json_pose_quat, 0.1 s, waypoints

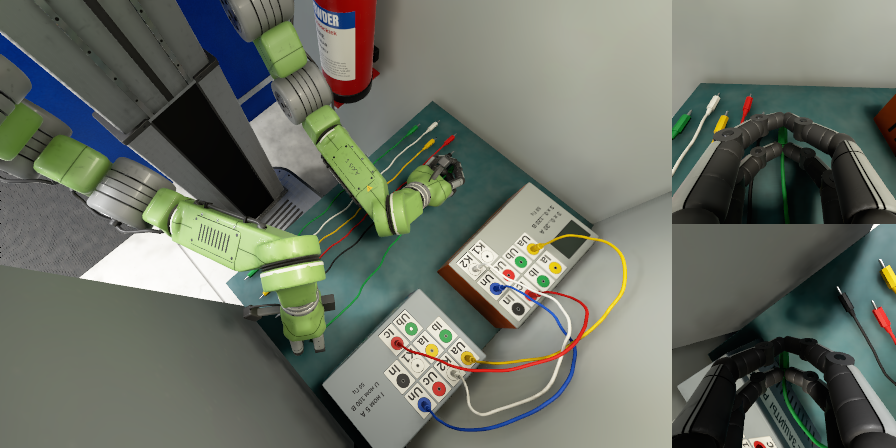R 486 -170 112, 21 -30 -93, -74 58 -35, 0, tips 18 -4 145, 18 5 145, -18 8 144, -18 -8 144. L 488 321 41, 9 88 -47, 99 -10 0, 0, tips 18 4 145, 18 -5 146, -18 -8 146, -18 7 146. Base. Camera 542 -99 746, -24 19 -95, 76 65 -6
{"right": {"position": [0.486, -0.170, 0.112], "rotation": [0.032, -0.423, 0.887, -0.182], "gripper": 0.000, "thumb": [0.018, -0.004, 0.145], "index": [0.018, 0.005, 0.145], "middle": [-0.018, 0.008, 0.144], "ring": [-0.018, -0.008, 0.144]}, "left": {"position": [0.488, 0.321, 0.041], "rotation": [0.345, -0.638, -0.575, -0.380], "gripper": 0.000, "thumb": [0.018, 0.004, 0.145], "index": [0.018, -0.005, 0.146], "middle": [-0.018, -0.008, 0.146], "ring": [-0.018, 0.007, 0.146]}, "base": [0.000, 0.000, 0.000]}

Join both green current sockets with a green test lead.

{"right": {"position": [0.486, -0.170, 0.111], "thumb": [0.018, 0.031, 0.116], "index": [0.018, -0.043, 0.099], "middle": [-0.018, -0.038, 0.103], "ring": [-0.018, 0.038, 0.103]}, "left": {"position": [0.489, 0.321, 0.041], "thumb": [0.018, -0.024, 0.127], "index": [0.018, 0.034, 0.115], "middle": [-0.018, 0.034, 0.115], "ring": [-0.018, -0.034, 0.115]}, "base": [0.001, 0.000, 0.000]}
